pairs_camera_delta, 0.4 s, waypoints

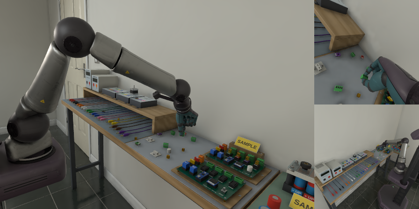R 107 118 818, -4 95 30, 46 -25 85, 0, tips 14 36 124, 16 58 125, 7 45 63, -10 42 56, -22 41 51. Base. Camera 375, 6 -97 -24

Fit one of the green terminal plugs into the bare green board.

position x=+52 y=+29 z=-111 rotation rx=-1.3 ry=+15.0 rz=+3.9 thumb thumb_x=+5 thumb_y=+26 thumb_z=-12 index index_x=+5 index_y=-26 index_z=-13 middle middle_x=+0 middle_y=+0 middle_z=+0 ring ring_x=-1 ring_y=+1 ring_z=-1 little little_x=+0 little_y=+0 little_z=+0
